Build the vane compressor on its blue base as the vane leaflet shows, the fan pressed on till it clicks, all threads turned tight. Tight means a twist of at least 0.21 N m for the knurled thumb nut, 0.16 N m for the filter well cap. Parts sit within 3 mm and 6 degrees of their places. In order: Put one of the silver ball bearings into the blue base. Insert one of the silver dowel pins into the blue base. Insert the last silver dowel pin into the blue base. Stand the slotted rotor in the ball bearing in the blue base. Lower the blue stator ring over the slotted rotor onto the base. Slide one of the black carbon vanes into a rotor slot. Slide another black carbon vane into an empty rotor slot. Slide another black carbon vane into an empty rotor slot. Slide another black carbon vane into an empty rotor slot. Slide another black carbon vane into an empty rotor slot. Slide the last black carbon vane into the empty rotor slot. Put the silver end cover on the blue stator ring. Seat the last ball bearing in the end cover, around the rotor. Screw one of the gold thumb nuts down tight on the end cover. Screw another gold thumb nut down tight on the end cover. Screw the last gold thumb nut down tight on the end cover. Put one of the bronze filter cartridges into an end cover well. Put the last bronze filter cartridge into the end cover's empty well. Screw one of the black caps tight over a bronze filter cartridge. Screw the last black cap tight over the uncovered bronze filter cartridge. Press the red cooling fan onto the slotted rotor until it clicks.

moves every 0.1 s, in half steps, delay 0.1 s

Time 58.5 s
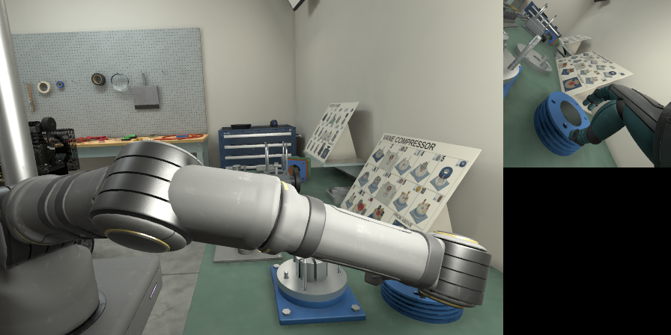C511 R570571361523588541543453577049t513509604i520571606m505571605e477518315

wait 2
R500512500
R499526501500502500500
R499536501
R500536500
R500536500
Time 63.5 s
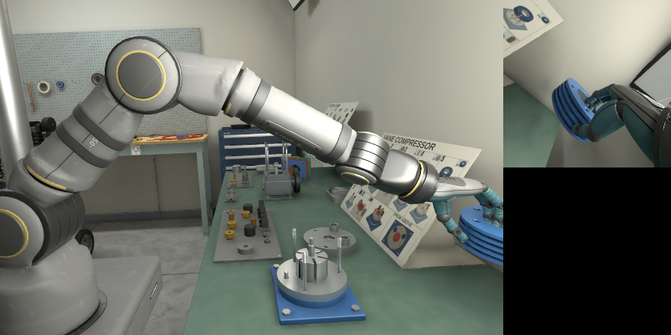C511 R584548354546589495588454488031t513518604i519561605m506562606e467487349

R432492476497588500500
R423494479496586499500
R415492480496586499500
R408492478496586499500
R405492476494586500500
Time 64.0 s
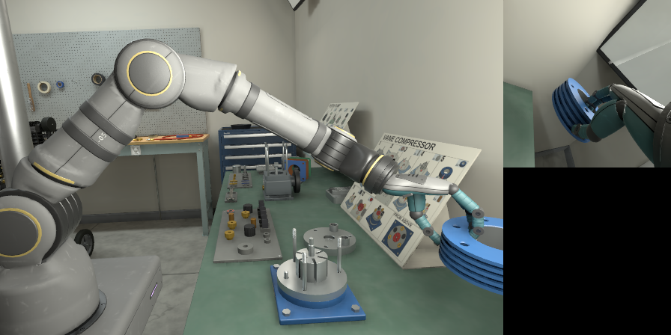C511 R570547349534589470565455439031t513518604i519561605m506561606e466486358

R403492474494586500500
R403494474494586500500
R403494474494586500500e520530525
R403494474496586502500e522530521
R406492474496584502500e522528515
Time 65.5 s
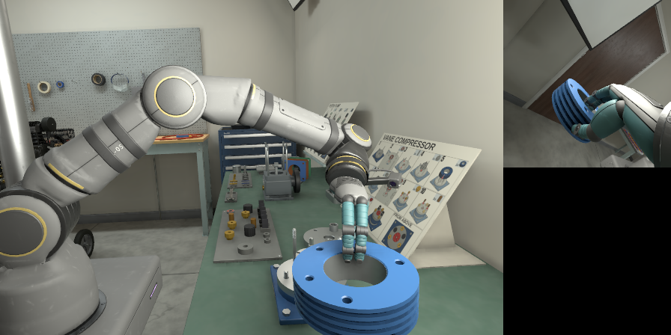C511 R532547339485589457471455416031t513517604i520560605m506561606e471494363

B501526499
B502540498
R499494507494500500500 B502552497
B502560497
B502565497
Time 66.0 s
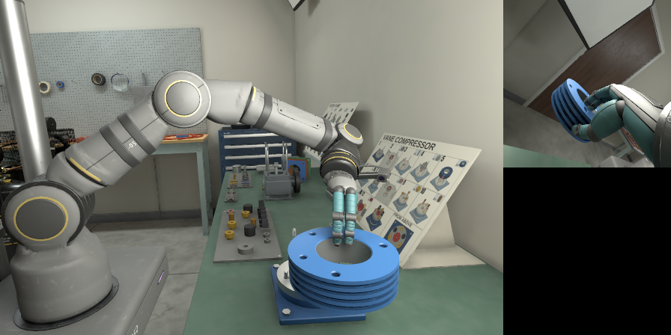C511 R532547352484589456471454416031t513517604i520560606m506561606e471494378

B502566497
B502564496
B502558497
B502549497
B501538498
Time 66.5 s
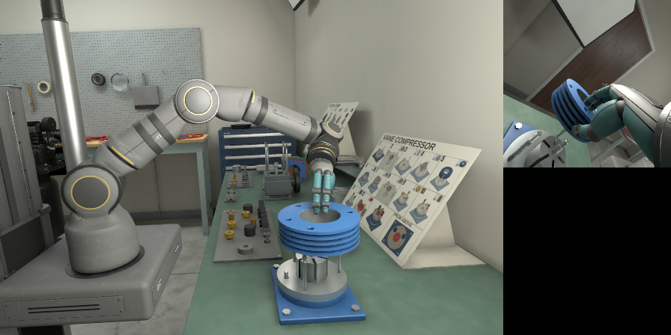C511 R532547384484588456470453417031t513517604i520560606m506561606e472495409

B500525499
hold
hold
hold
hold
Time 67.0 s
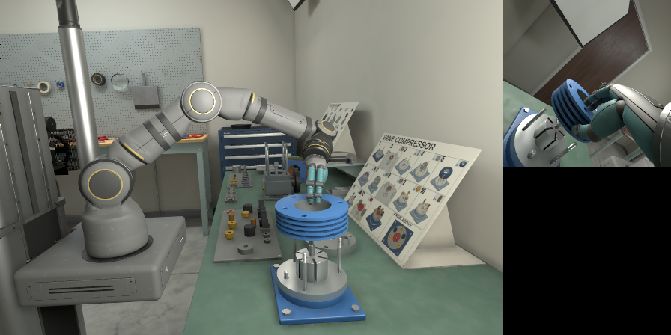C511 R532547394484588456469453417031t513517604i520560606m506561606e471494420

R499494504496500502500
hold
hold
hold
R500476500
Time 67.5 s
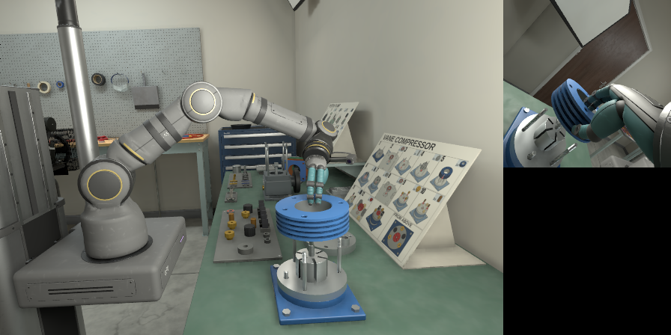C511 R532547394484588456469453417031t513517604i520560606m506561606e472495420

R500464500
R499480501
R497512500
R499538501
R500542500
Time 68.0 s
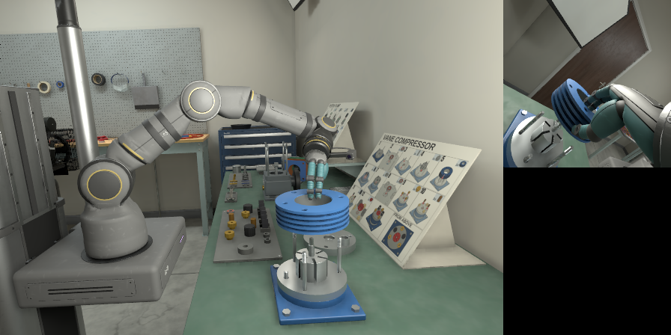C511 R532545394484588456469453417031t513517604i520560606m506561606e471494420

R499528501
hold
R497500500
hold
hold
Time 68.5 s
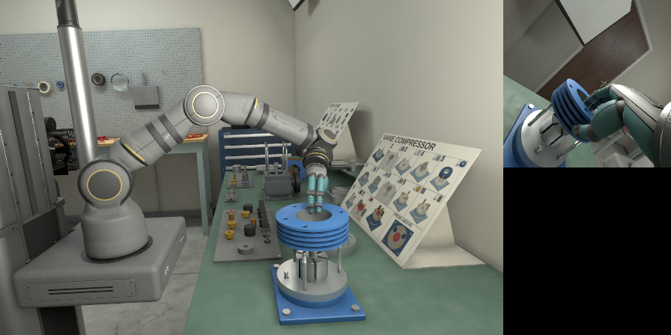C511 R532552394484588456469453417031t513517604i520560606m506561606e473496420

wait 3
R497492500
hold
hold
R499492499
hold
hold
R500498500494500503500
R500502500494500506500
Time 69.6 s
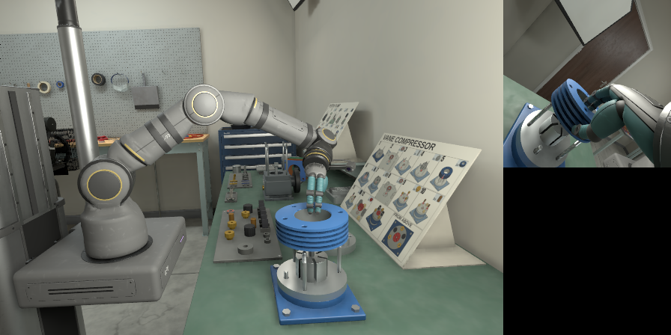C511 R532552394484588456469453417031t513517604i520560606m506561606e473496420

R500506500493500507500
R499506499493498507500
R499508499
R497508500
R499508501
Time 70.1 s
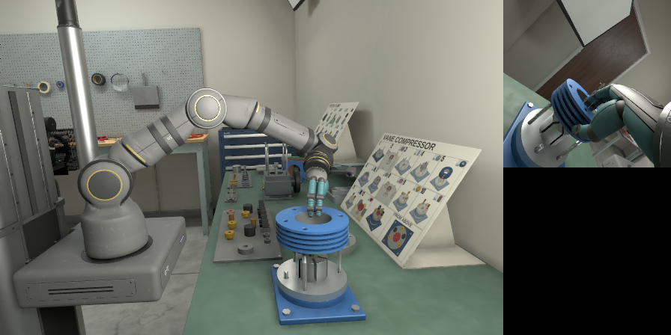C511 R532554394481587454472450418031t513517604i520560606m506561606e474498420

R499508501
hold
hold
hold
R499494499
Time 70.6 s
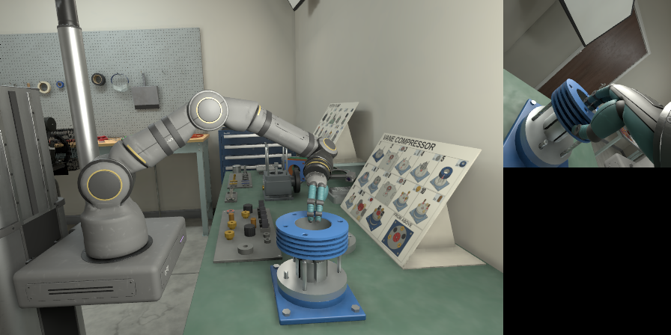C511 R532556394481587454472450418031t513517604i520560606m506561606e475499421

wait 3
R499504499
R499516499
R499526499
R499528499
R499528499497502500500
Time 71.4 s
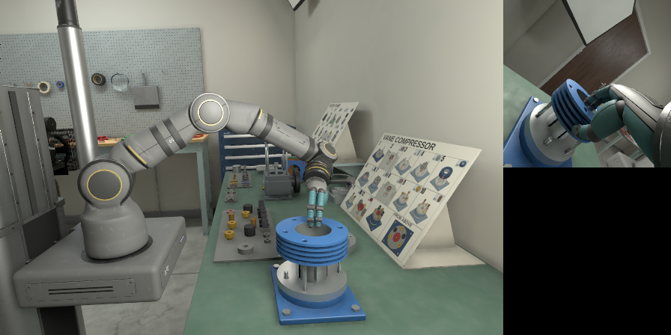C511 R532560394481587454472450418031t513517604i520560606m506561606e475500421

R499528499
R499530499
R499528499
R499526499
R499518499
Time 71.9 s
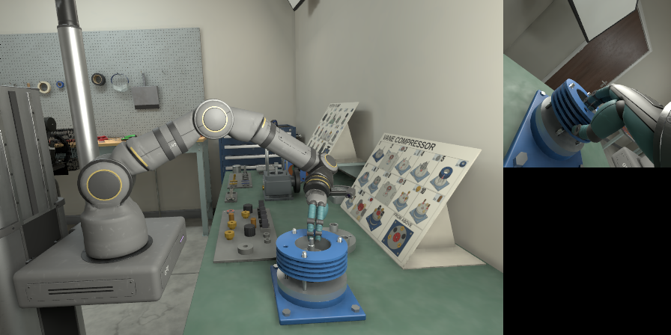C511 R531567394481587454471450418031t512517604i520560606m506561606e477504421

R499510499
hold
hold
hold
Rt504529491i498487497m499486494
Rt504522494i498490497m499490495
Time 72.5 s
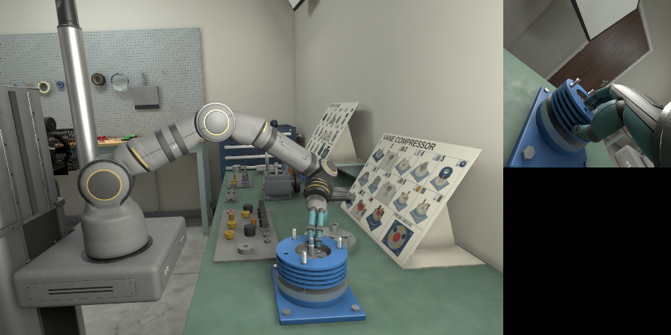C511 R531570394481587454471450418031t512517604i520560606m506561606e478506421

Rt503518496i499493498m499492496
Rt503515497i500494498m499493496
Rt502513498i500496499m499495498
Rt502513498i500497499m500496498
Rt502512498
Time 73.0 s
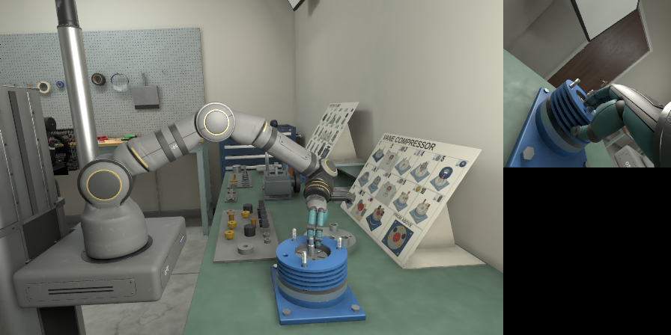C511 R531570394481587454471450418033t513514605i520560605m505561605e478506421

Rt501511499m500497499
R498506496503500500500t499507499m500501501
hold
hold
R497502494t500506499
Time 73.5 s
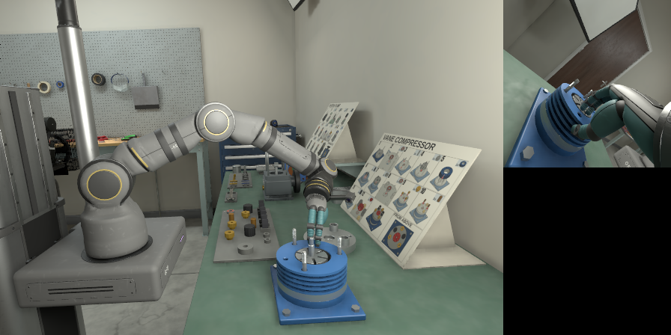C511 R532570394481587454471450418028t513517604i520557604m505559604e478506421

R497502494
Ri500501500
Rt500502500i500503501m500503501
Rt499497500i500508501m500507501
Rt499493500i500510501m500509501
Rt499493500i500509500m500507500
Rt500495500i500505500
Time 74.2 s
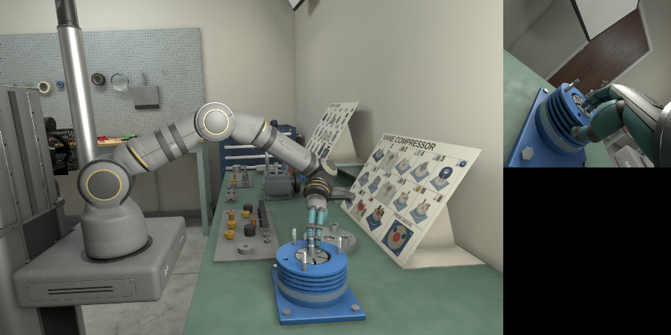C511 R531570394481587454471450418040t513513604i520565606m505566606e478505421

hold
Rt500499500
hold
Rt500501500
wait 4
R501500499
hold
hold
hold
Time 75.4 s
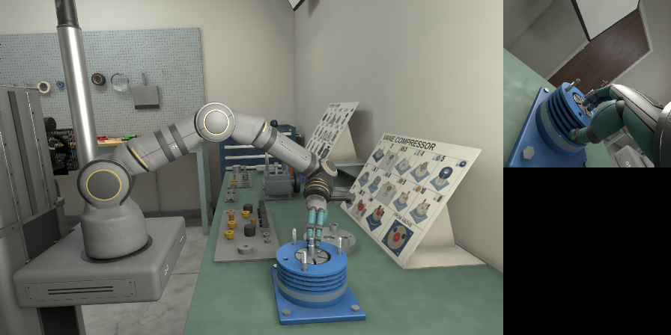C511 R531570394481587454471450418046t513510604i520568605m505568605e478506421

R501478499
R500454500
R500426500
R499412499
R500402497
R500402497
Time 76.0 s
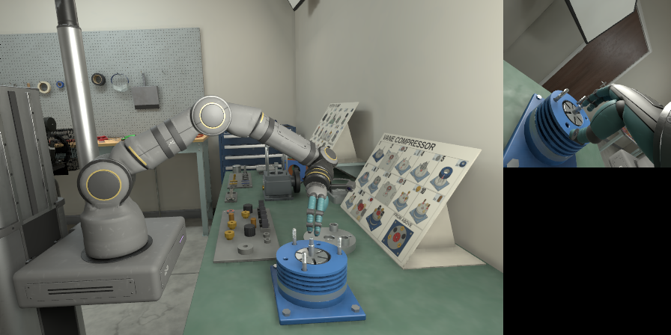C511 R531561394481587454471450418046t513510604i520568605m505568605e476501420

R500414497
R500432500
R500456500
hold
hold
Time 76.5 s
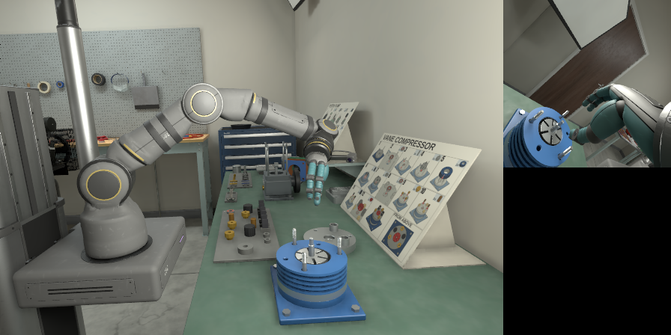C511 R531545394481587454471451418046t513510604i520568605m505568605e472495419

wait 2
R500500497
R503496494500496497500e496496507
R510492490498492496500
R517484483497486492500
R525478477497478489500
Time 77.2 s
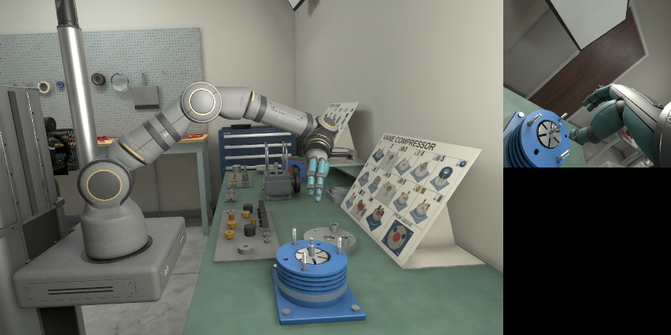C511 R532543393482587454472450418046t513510604i520568605m505568605e471494420

R530470471495470485500
R536462468495462482500
R543454466494454480500
R547448468495446479500
R547444473494438480500
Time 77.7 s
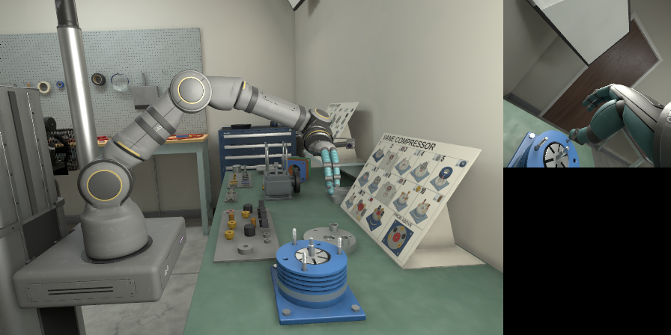C511 R539537388502586449485450415046t513510604i520568605m505568605e466488418

R545442485494430480500
R544444500495422482500
R543450524498414482500e413446478
R542456557504406479500e412452480
R545464601514400474500
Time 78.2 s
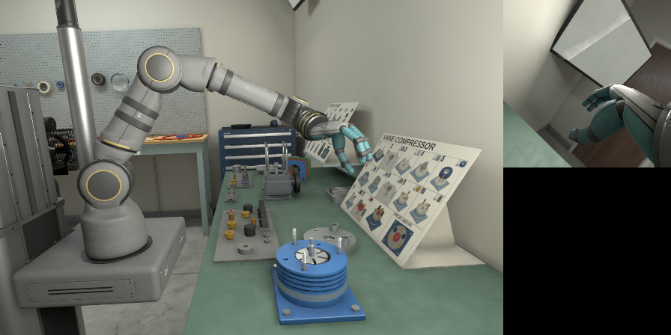C511 R550525386538582456521447418046t513510604i520568605m505568605e451476413

R543470652528396471500
R536480703545392473500
R517490746562392484500
R488506768572396505500
R457524763576406528500e502502516
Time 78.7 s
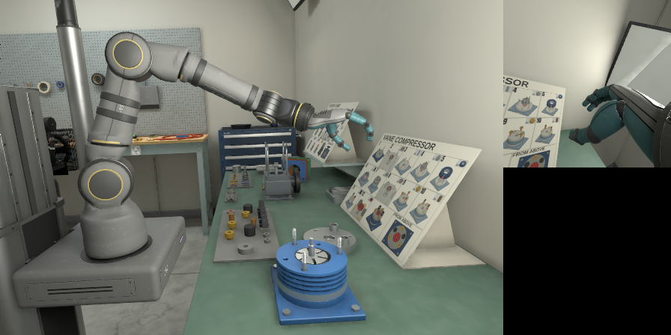C511 R559519414566575505560451437046t513510604i520568605m505568605e439471410

R428540741569422552500
R402558708556438572500
R384570671539454587500e518508525
R376576630522472596500e519510521
R373582587502490599500e520510519
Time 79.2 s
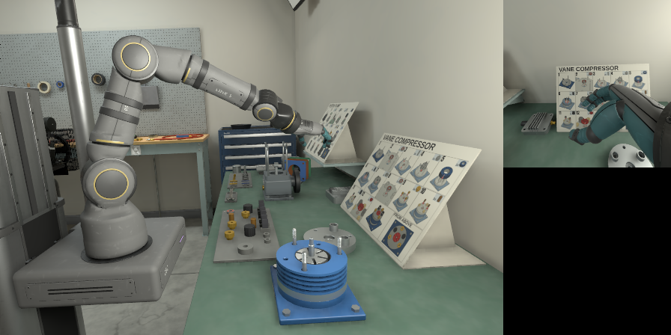C511 R543528470517567572596504473046t513510604i520568605m505568605e440472415

R378582547483506597500e519512524
R389578513465522589500e516512526
R403568483451534578500e516512526
R421556458442546564500e513512527
R436540442435552548500e513512527
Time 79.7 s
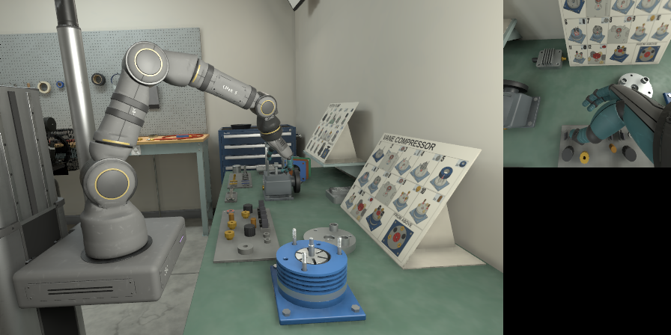C511 R517544480474571566573559465046t513510604i520568605m505568605e443474419

R453524433431556531500e512512525
R466508429428558517500e510512524
R478496430432558505500e509510522
R487486432436554495500e509510522
R494478439443550487500e506510520
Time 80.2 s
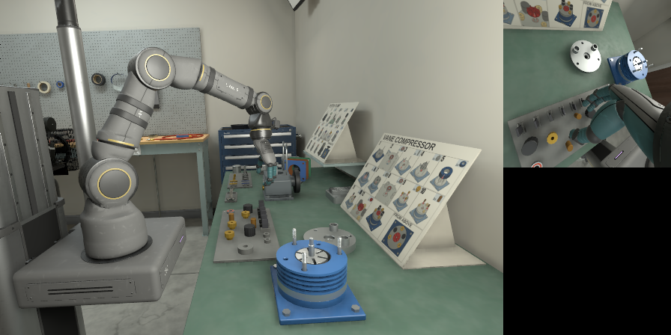C511 R507550466477590538536544418046t513510604i520568605m505568605e445475423

R497474448447542483500e506510517
R500472456456536480500
R501472467464530483500
R499478475473524485500
R501484482483516489500
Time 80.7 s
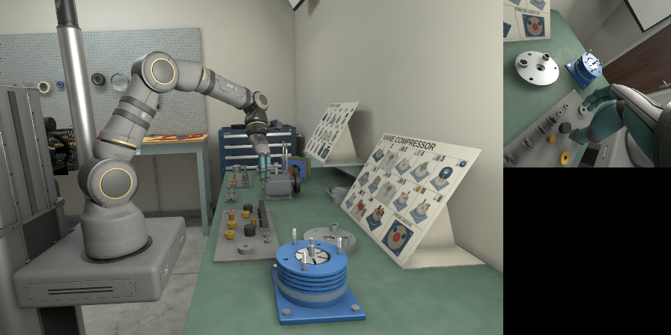C511 R506545454495600508510509401046t513510604i520568605m505568605e446477427

R501490490490508493500
hold
hold
hold
R500524497t500503500i500497500m500497500
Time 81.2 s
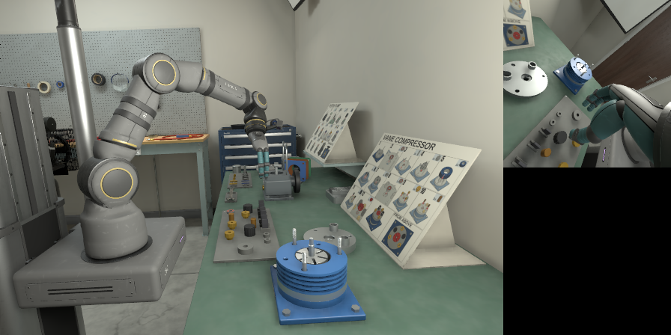C511 R507543452500600500503500400046t513510604i520568605m505568605e446477428

R500552497t500508500i500492500m500492500
R500580497t500512500i500488500m500488500
R501594499t500511500i500488500m500488500
R501602499t500510500i500494500m500495500
R501602499t500503500i500495500m500495500
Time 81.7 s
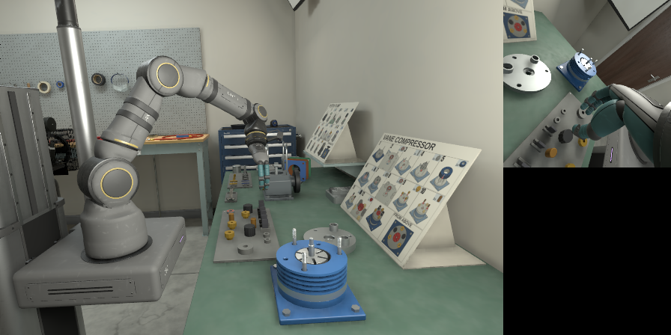C511 R507552452500600500503500400029t513518605i520560606m505560605e448479430

R500592497t500504500
R500576497t500502499i500497499m500497499
R500548497t500502500i500499500m500499500
hold
hold
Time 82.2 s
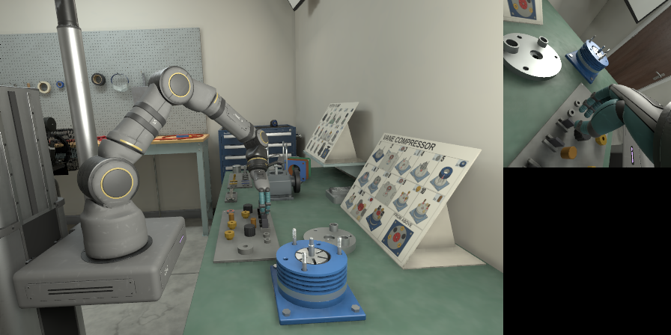C511 R507571452500600500503500400015t513525604i520553605m505553605e452484434

hold
hold
R503512500500502500500
R503526503500504500500e517514505
R503536503
R503534500500504500500
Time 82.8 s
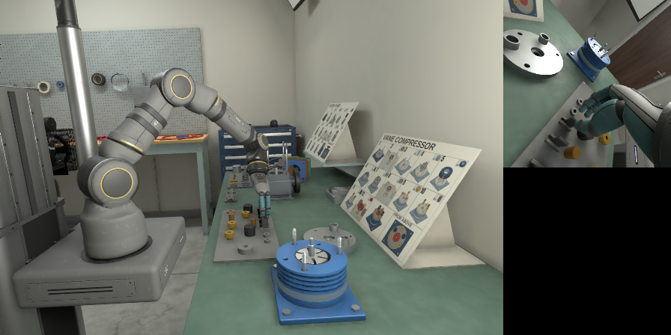C511 R507574452500600500503500400015t513526605i520553606m505553605e453485435

R501522499
hold
hold
hold
Rt500505500i500494500m500495500
hold
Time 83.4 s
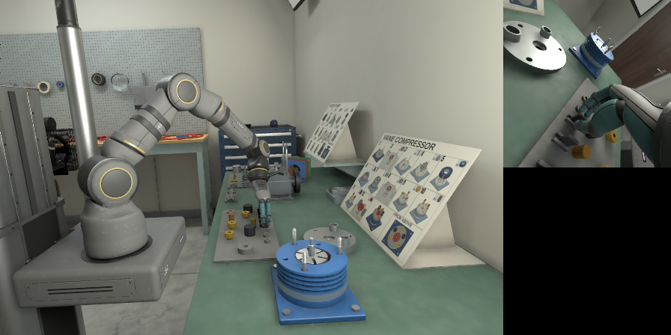C511 R507579452500600500501500400015t513526605i520553606m505553605e456487436

Rt500505500i500494500m500494500
Rt500505500i500493500m500494500
Rt500505500i500494500m500494500
Rt500505500m500495500
Rt500504498i499497498m500499498
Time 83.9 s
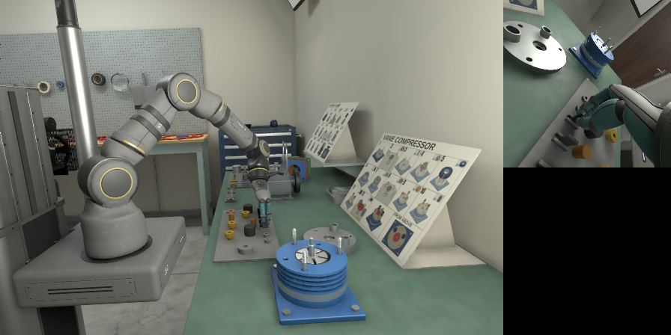C511 R507579452500600500501500400002t513531605i521545606m505546606e456487436

Rt501508497i499497498m500498498
hold
hold
Rt501506498
hold
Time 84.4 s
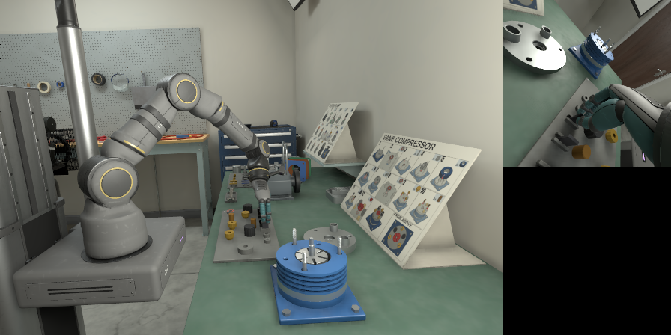C511 R507579452500600500501500400000t513532605i521545606m506546606e456487436

hold
R500474497
R501446496500498500500
R508410488500494500500
R521390478500488500500
R539384459500478500500
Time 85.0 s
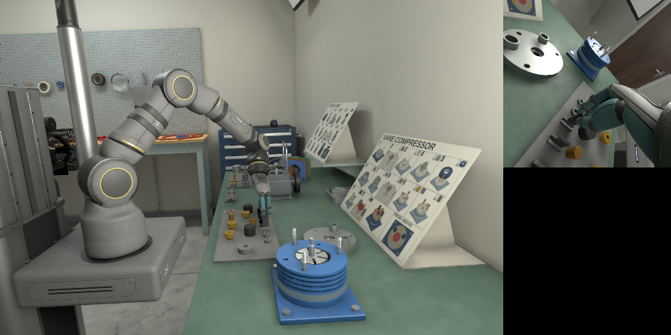C511 R507572452500600500502500400000t513532605i521545606m506546606e453485434

R557392441499468499500
R572412422499458499500
R584432409497450500500
R592452400497444500500
R595470397499442499500
